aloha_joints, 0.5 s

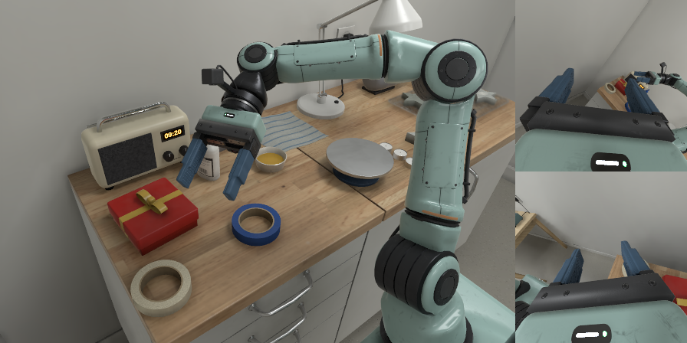R joints 0 -34 -43 105 30 72 94, 194 -409 1147, 74 45 -49, 48 -87 -8, 70. L joints -42 -41 -12 132 36 26 135, 227 68 1234, 56 -81 -14, -74 -57 36, 94. Torso joints 283. Camera 399 -19 1510, -48 -63 -61, -81 59 3
[-0.736, -0.722, -0.217, 2.300, 0.623, 0.460, 2.354, 1.00, -0.005, -0.590, -0.745, 1.841, 0.524, 1.250, 1.647, 0.74, 0.283]

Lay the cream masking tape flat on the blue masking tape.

[-0.737, -0.722, -0.218, 2.299, 0.623, 0.461, 2.353, 1.00, 0.201, -0.451, -0.633, 1.893, 0.433, 1.045, 1.847, 0.65, 0.283]
